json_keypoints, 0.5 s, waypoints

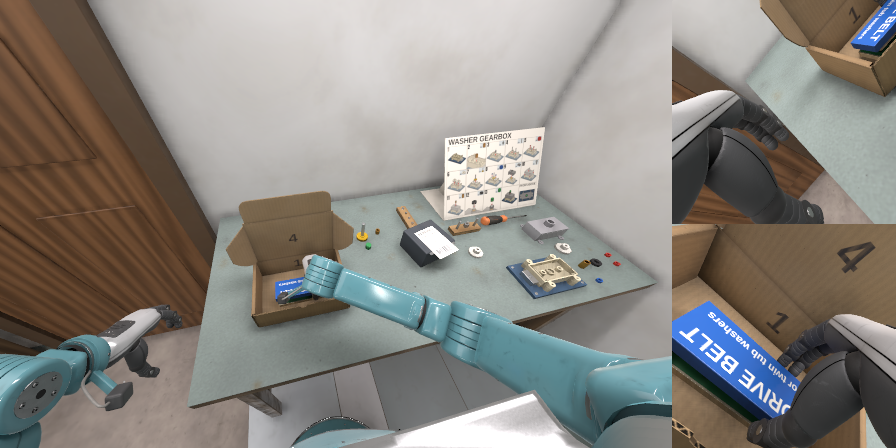R 474 -30 45, 0 0 -100, 100 0 0, 62, tips 16 8 124, 22 85 125, 4 86 125. L 349 282 132, 0 0 -100, -99 17 0, 73, tips 15 -3 124, 21 -90 125, 4 -91 125. Base. Head -12 45. Camera 127 -18 627, 69 -15 -71, -22 -98 0
{"right": {"points": [474.2, -29.8, 164.7, 433.0, -29.6, 44.8, 515.1, -29.4, 44.7], "thumb": [15.5, 8.4, 124.4], "index": [21.6, 85.4, 125.3], "middle": [4.1, 85.6, 125.4]}, "left": {"points": [349.4, 281.8, 251.6, 303.8, 290.0, 131.5, 395.2, 274.1, 131.6], "thumb": [14.9, -2.7, 124.0], "index": [20.9, -90.3, 125.2], "middle": [3.7, -90.8, 124.9]}, "base": [0.0, 0.0, 0.000], "head": [-0.218, 0.789]}

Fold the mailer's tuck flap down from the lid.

{"right": {"points": [475.2, -30.1, 165.8, 427.6, -30.0, 45.9, 522.4, -29.7, 45.8], "thumb": [15.5, 1.7, 124.3], "index": [21.6, 92.3, 125.3], "middle": [4.1, 91.8, 125.4]}, "left": {"points": [349.4, 281.8, 251.5, 303.8, 290.0, 131.5, 395.3, 274.1, 131.6], "thumb": [15.2, -3.3, 123.9], "index": [20.9, -90.5, 125.2], "middle": [3.7, -91.0, 124.9]}, "base": [0.0, 0.1, 0.000], "head": [-0.220, 0.789]}
